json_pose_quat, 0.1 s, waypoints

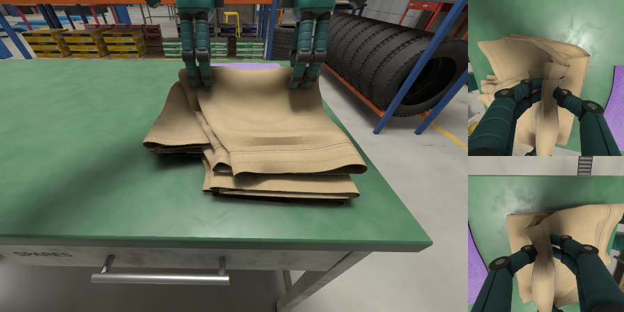R 529 -117 913, -19 0 -98, -98 2 19, 7, tips 0 -13 144, 12 11 146, -12 12 146. L 537 58 913, -19 0 -98, 98 -4 -19, 7, tips 0 14 144, 12 -10 146, -12 -11 146. Base. Head 0 43. Camera 191 0 1036, 73 0 -68, 0 -100 0
{"right": {"position": [0.529, -0.117, 0.913], "rotation": [0.068, 0.697, -0.710, -0.067], "gripper": 0.007, "thumb": [0.000, -0.013, 0.144], "index": [0.012, 0.011, 0.146], "middle": [-0.012, 0.012, 0.146]}, "left": {"position": [0.537, 0.058, 0.913], "rotation": [0.066, -0.718, -0.689, 0.066], "gripper": 0.007, "thumb": [0.000, 0.014, 0.144], "index": [0.012, -0.010, 0.146], "middle": [-0.012, -0.011, 0.146]}, "base": [0.000, 0.000, 0.000], "head": [0.001, 0.750]}

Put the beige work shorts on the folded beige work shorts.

{"right": {"position": [0.534, -0.117, 0.908], "rotation": [0.067, 0.697, -0.711, -0.065], "gripper": 0.000, "thumb": [0.000, 0.006, 0.135], "index": [0.012, -0.005, 0.139], "middle": [-0.012, -0.005, 0.139]}, "left": {"position": [0.542, 0.058, 0.908], "rotation": [0.062, -0.718, -0.690, 0.063], "gripper": 0.000, "thumb": [0.000, -0.005, 0.135], "index": [0.012, 0.007, 0.139], "middle": [-0.012, 0.005, 0.139]}, "base": [-0.001, 0.000, 0.000], "head": [0.001, 0.747]}
